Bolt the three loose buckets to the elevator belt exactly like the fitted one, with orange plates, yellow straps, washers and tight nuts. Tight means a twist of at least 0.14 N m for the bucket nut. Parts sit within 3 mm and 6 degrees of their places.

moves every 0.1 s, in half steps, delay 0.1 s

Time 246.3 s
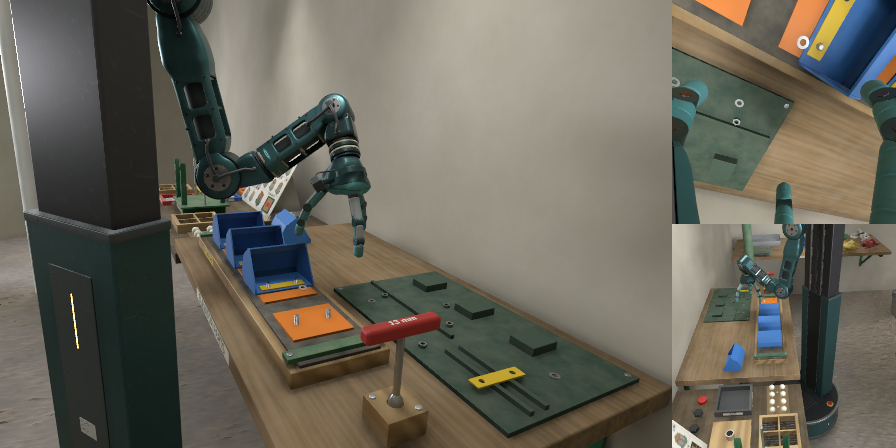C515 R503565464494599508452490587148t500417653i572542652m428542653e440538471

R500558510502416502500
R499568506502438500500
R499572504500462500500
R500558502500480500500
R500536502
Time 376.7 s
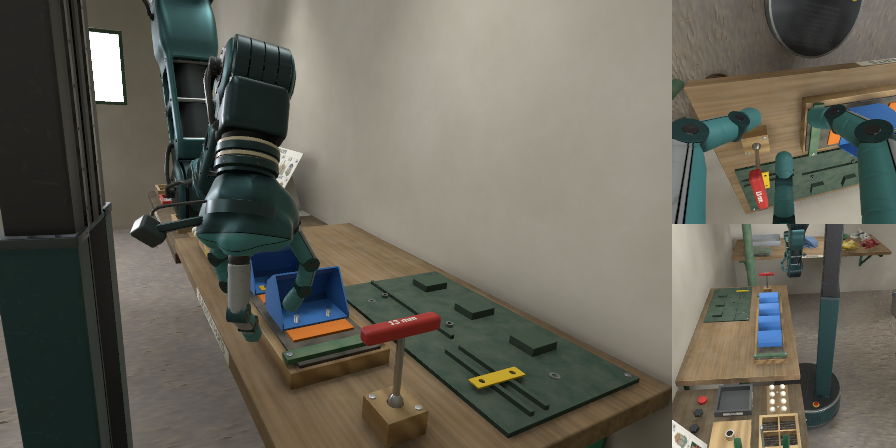C515 R483556361505597525507475597050t500467652i529517653m471517653e453534409

R620484548488478497500
R620488550488478497500
R620492550490478498500
R622498550490478498500
R620506550488478497500
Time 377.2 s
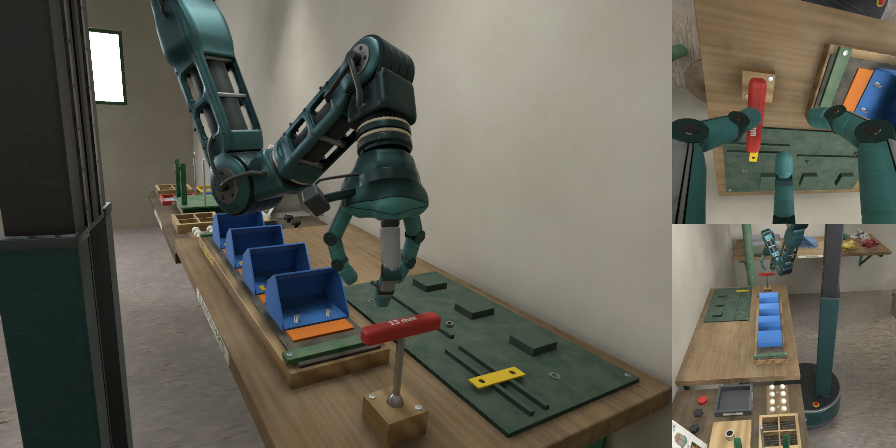C515 R519552375501599514485486598050t500467652i529517653m471517653e472529414

R620516550488478499500
R616530547490480498500
R611546544490480498500
R598568539490482498500
R583586533493484496500
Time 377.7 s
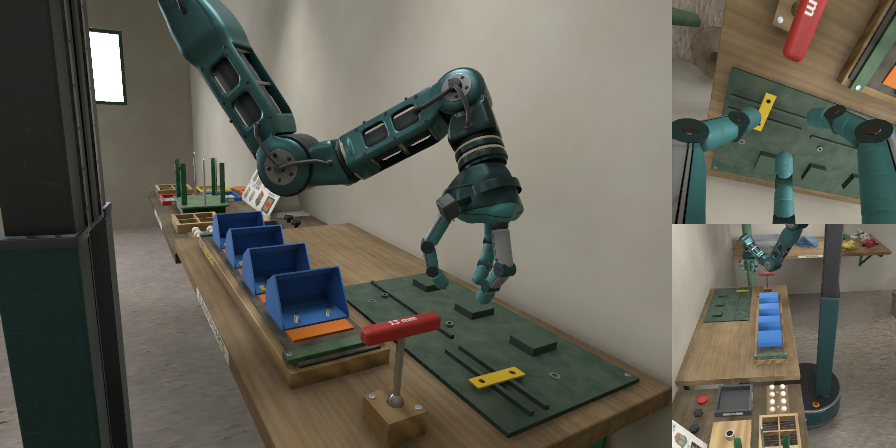C515 R548558387499600505467495594050t500467652i529517653m471517653e484523419

R554590523495490497500
R532584511497494497500
R514562503
R502538498
R498518498
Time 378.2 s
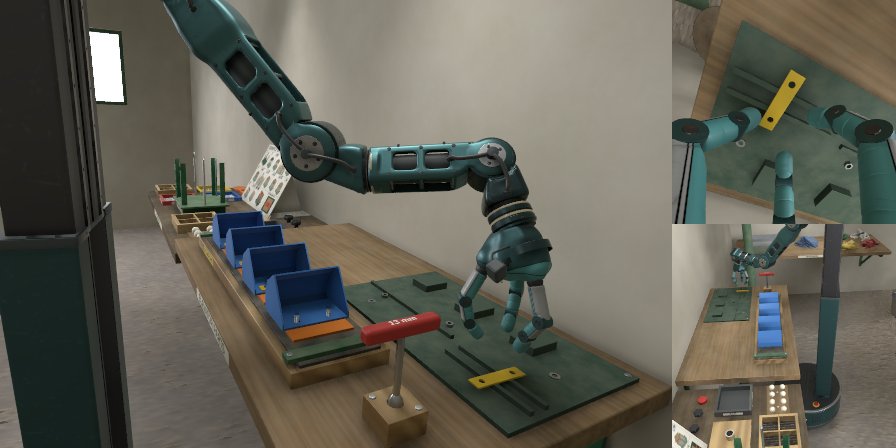C515 R562579393499600500458500591050t500467652i529517653m471517653e491519423

R498506498
hold
hold
R500512500
R500524500
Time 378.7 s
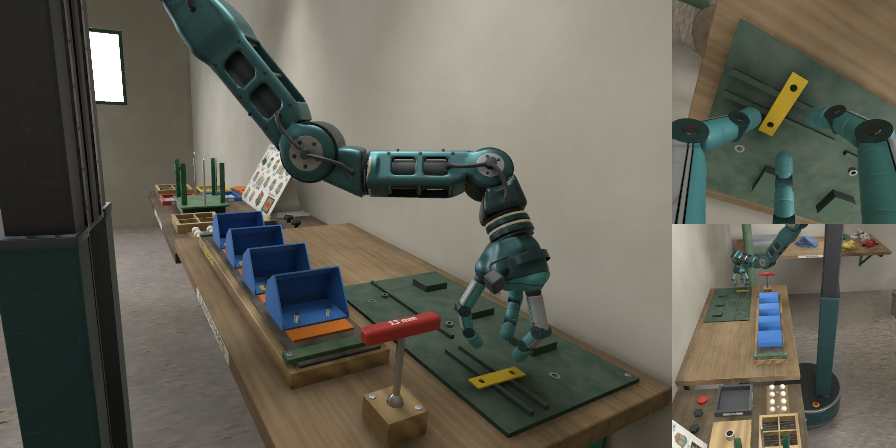C515 R562582392500600500459500591050t500467652i529517653m471517653e490519422

R500536500
R502544500
R502544500
R502536500
R500526500
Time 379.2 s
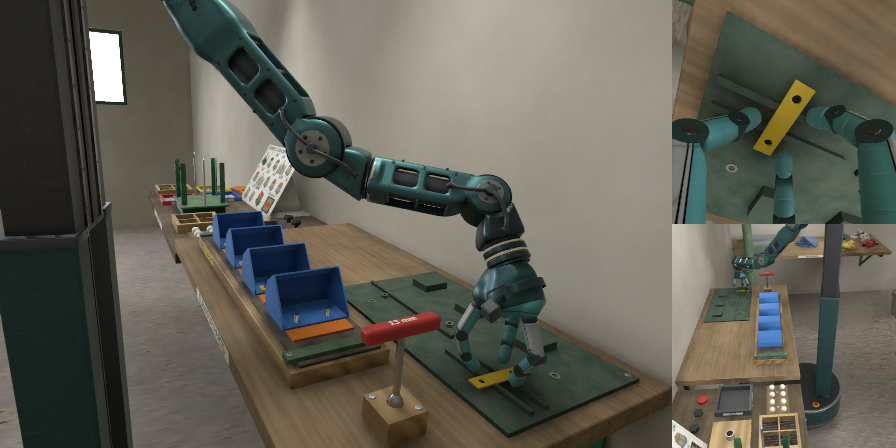C515 R562592392500600500459500591050t500467652i529517653m471517653e493517422

R500514500
R498508500
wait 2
R500502500t500502500i498499500m503498500
Rt500504500i496498500m505497500
Rt500504500
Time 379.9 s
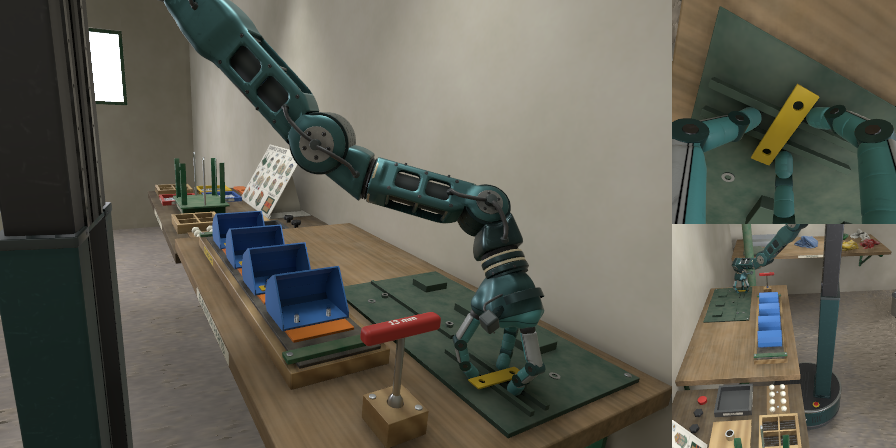C515 R563595392500600500459500591049t500467652i529517652m472516653e494516422

Rt500504500i496497500m505497500
Rt500504500i500500499m501499500
Rt500504500i500500499
Rt500504500
Rt500504500
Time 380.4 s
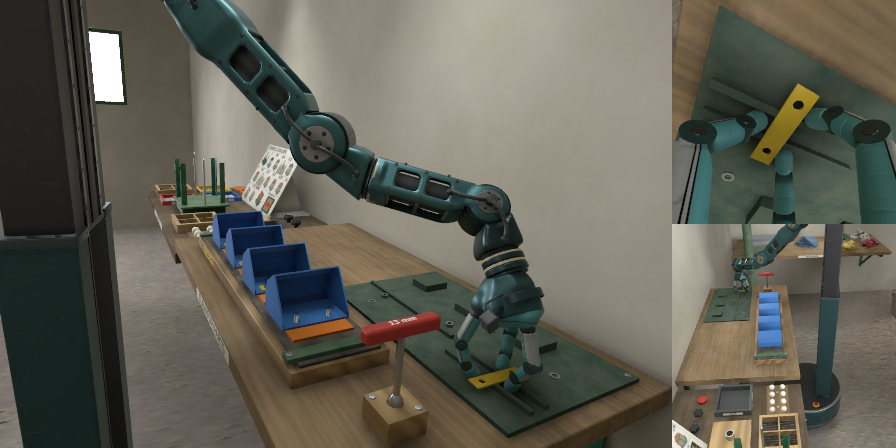C515 R563595393500600500459500591041t500474652i527516652m475515653e494516422

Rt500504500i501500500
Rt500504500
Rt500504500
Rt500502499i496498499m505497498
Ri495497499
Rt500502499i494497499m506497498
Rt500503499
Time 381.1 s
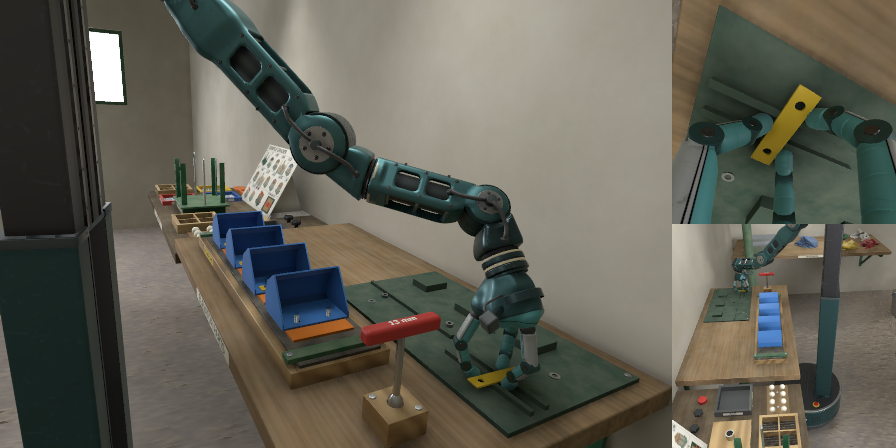C515 R563595393500600500459500591037t500479652i527516652m475514652e494516422

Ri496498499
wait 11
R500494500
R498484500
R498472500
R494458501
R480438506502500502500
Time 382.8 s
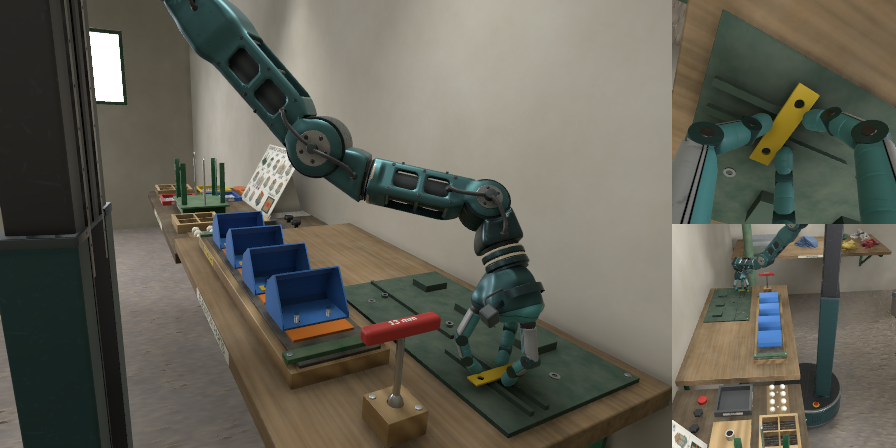C515 R562592392500600500459500591033t500479652i524514651m478513652e492517422

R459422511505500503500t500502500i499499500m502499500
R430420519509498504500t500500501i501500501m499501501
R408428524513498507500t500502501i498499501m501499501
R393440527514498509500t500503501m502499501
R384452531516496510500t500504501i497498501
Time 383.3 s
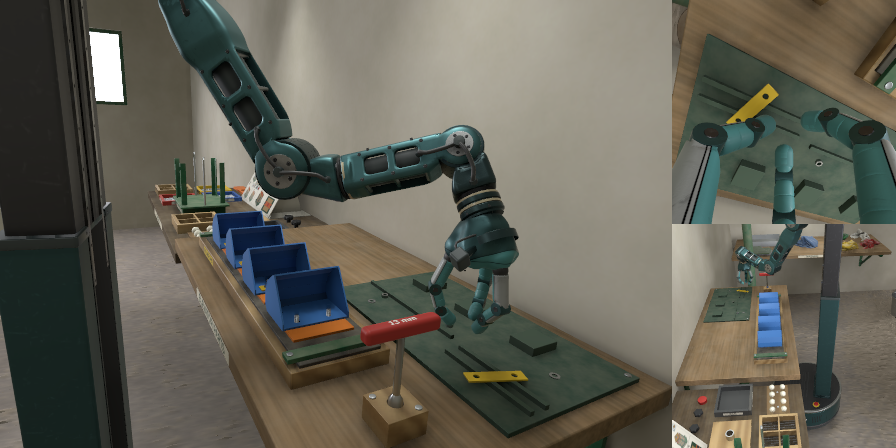C515 R548573396498600506458494591028t500482652i523513652m480511652e479527424

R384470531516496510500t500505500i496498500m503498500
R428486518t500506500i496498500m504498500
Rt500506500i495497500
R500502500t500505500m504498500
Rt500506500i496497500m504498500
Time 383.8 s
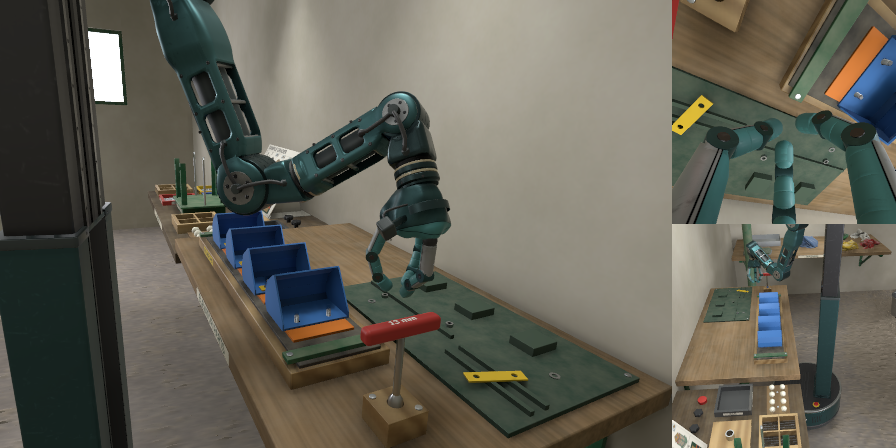C515 R526565403493599515457483589015t500490653i518510652m485509652e466534426

Ri495497500m504498500
Ri495497500m504498500
Rt500495500m502499500
R508502500499498496500t500487500i502501500m496502500
R523506499497492493500t500483500i508505500m491505500
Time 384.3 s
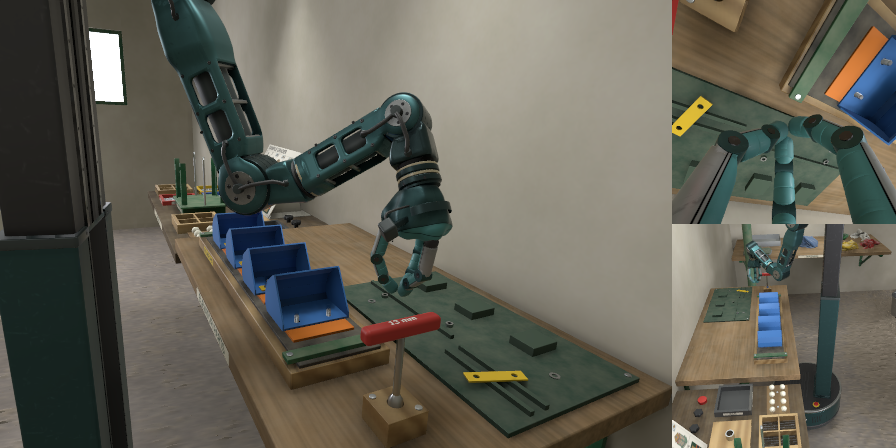C515 R526566402492599515457483589004t500495653i512507653m489506653e466534426

R546516496495486487500t500482500i513507500m487508500
R571526494493478478500t500486500i512507500m488507500
R590540494493472470500
R602552493490468465500
R592562492491472467500
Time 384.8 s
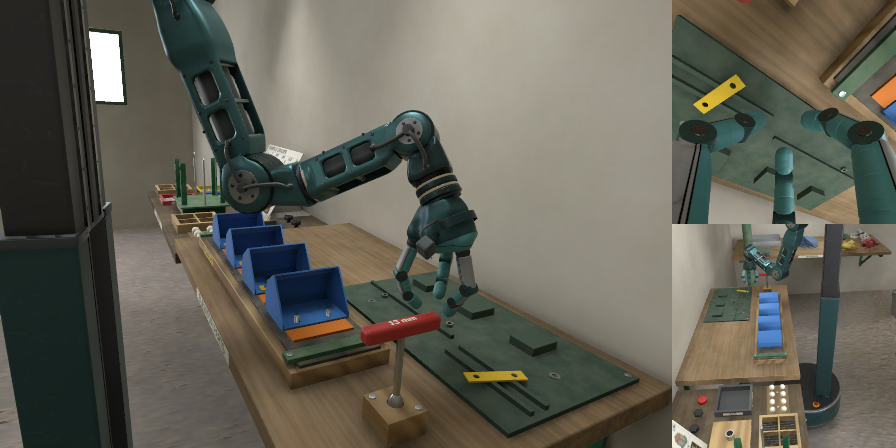C515 R541572401506599510441495581040t500471653i524514653m476514652e467533426

R573566496494478474500
R544556498496486483500
R519538498496494491500
R506520499
R502508500
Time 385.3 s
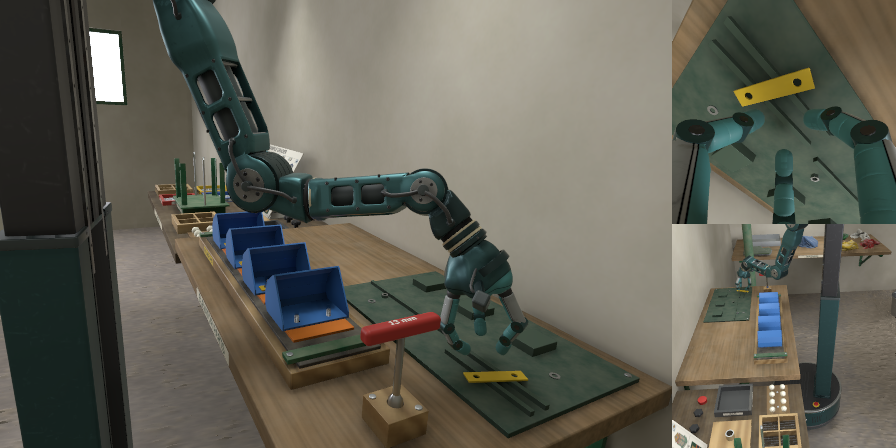C515 R558586399522597507429511569043t500470653i526515653m474515652e469532425

R500502500500500498500
hold
hold
R500508500
R500518500
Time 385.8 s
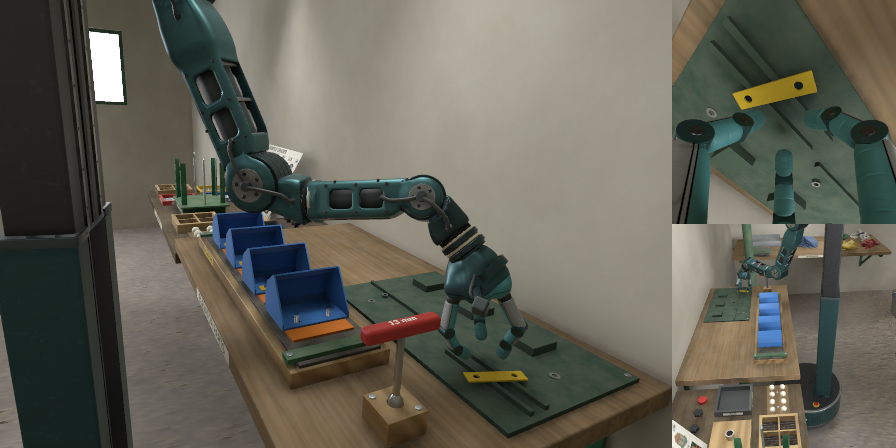C515 R559587399524597507429512569043t500470653i526515653m474515652e469533425

R500522500
R500520500
R500518500
R500514500
R500508500
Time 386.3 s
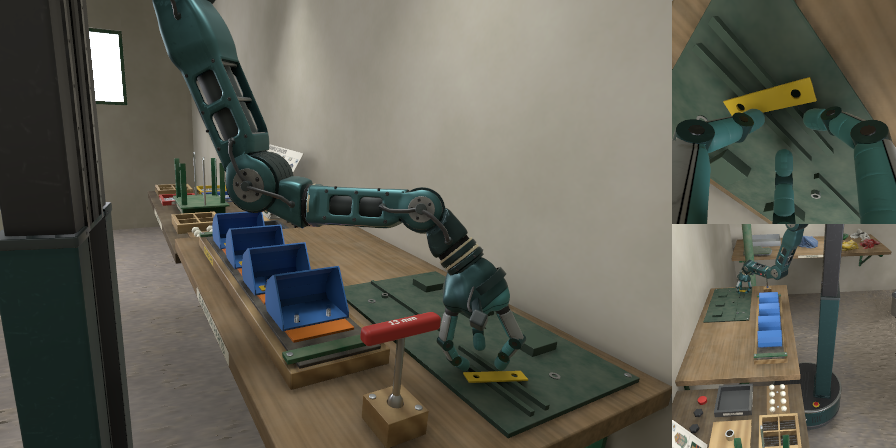C515 R559592399524597507429512569043t500470653i526515653m474515652e469532425

hold
R501502496
R502502490
R501502486t500499500
R502502484
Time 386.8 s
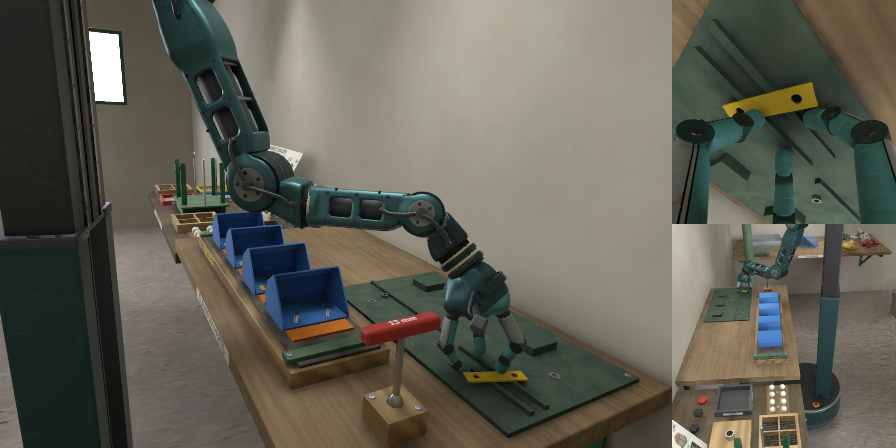C515 R559593399524597507429513569043t500471653i526515653m474515652e470532425

R500502482
R502500482t500498500
R502500484
R503500486
hold
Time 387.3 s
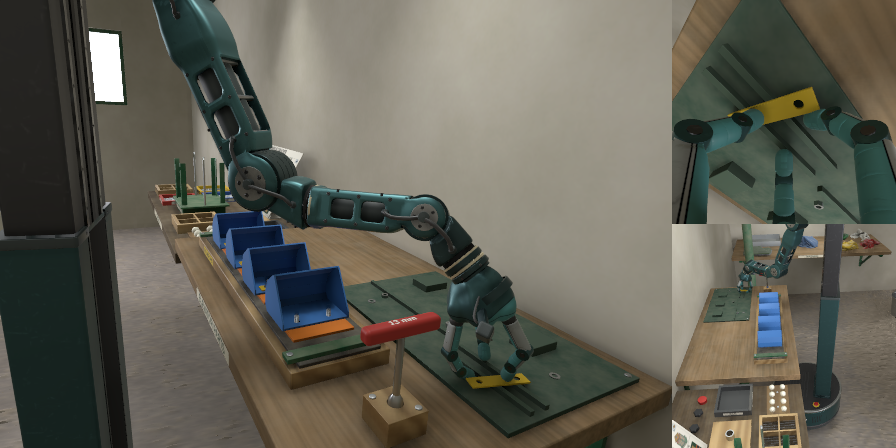C515 R559593394524597507429512569044t500469652i526515653m474515652e471531423

R500500498
R500490500
R500478502t500501500
R500472502
R500472500
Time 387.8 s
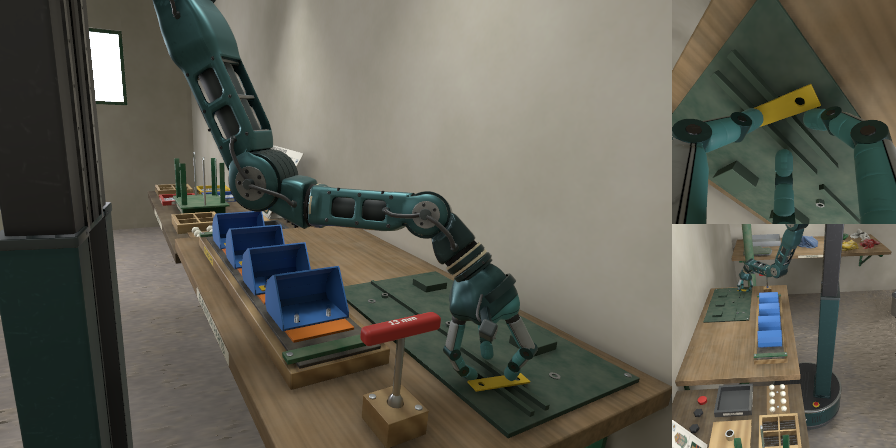C515 R559591393524597507429512569044t500469652i526515653m474515652e471531423

R500482500
R500492500
hold
hold
R494502490
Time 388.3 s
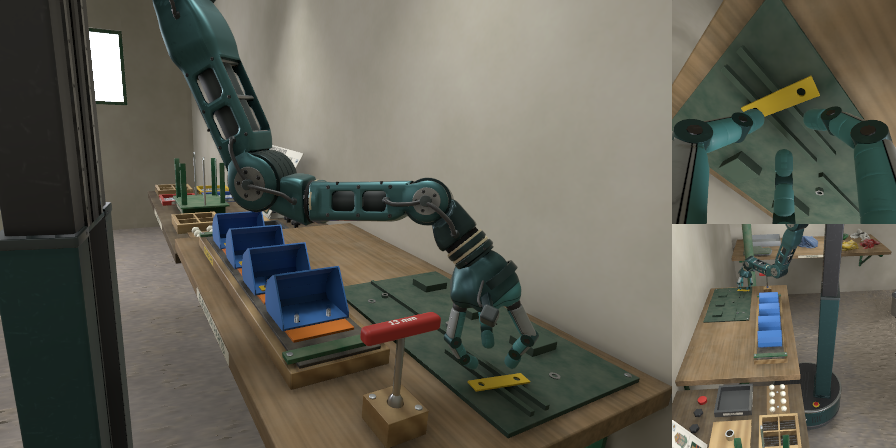C515 R559587393524597507429512569043t500470652i526515653m474515652e470531423

R488506481
R482512471
R480518469
R486520480
R495520493
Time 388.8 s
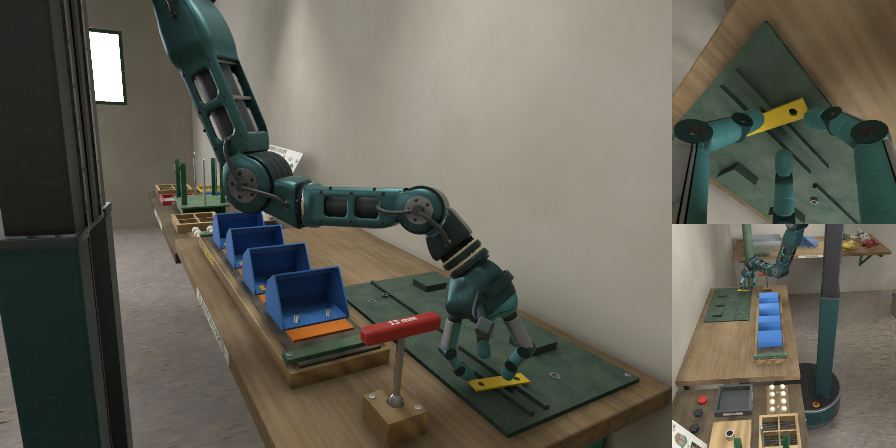C515 R555590387524597507429512569043t500470652i526515653m474515652e468532421

R500516500
R500512500
R500508500
hold
R504500501500498500500
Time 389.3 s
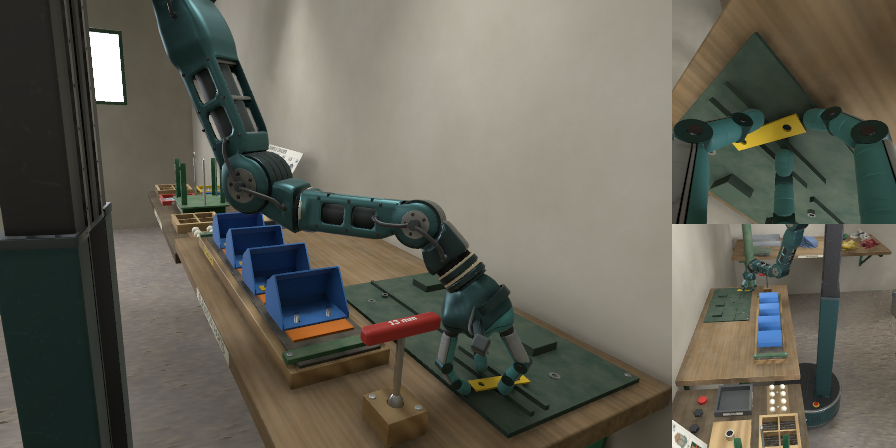C515 R555594387523597507429512569043t500470652i526515652m474515652e469532421

R506500501
R508500500
R509500498
R509500496
R507500495
